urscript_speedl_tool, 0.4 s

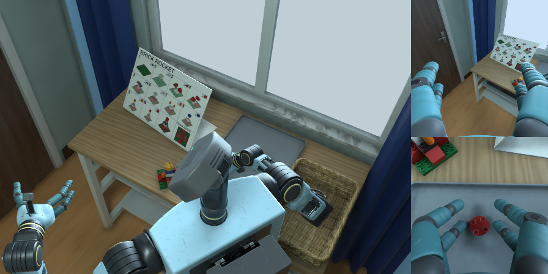R 53 1425 1037, -54 78 31, 49 0 87, 42, tips 19 -29 131, 19 29 131, -19 29 131, -19 -29 132. L -421 955 621, -10 27 96, 99 6 9, 112, tips 19 66 131, 19 -66 131, -19 -66 131, -19 66 131. Base. Camera 1467, 0 76 64, 100 0 0

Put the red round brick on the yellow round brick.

speedl(in_tool([-0.001, -0.001, 0.001, 0.00, 0.00, 0.00]), a=5) # right
rq_move(184) # right
set_thumb([0.000, 0.020, 0.000]) # right
set_index([0.000, -0.012, 0.001]) # right
set_middle([0.000, -0.019, -0.002]) # right
set_ring([0.000, 0.015, 0.000]) # right
speedl(in_tool([0.000, 0.000, 0.000, 0.00, 0.00, 0.00]), a=5) # left
rq_move(0) # left
set_thumb([0.000, 0.000, 0.000]) # left
set_index([0.000, 0.000, 0.000]) # left
set_middle([0.000, 0.000, 0.000]) # left
set_ring([0.000, 0.000, 0.000]) # left
set_base([0.000, 0.000, 0.000])
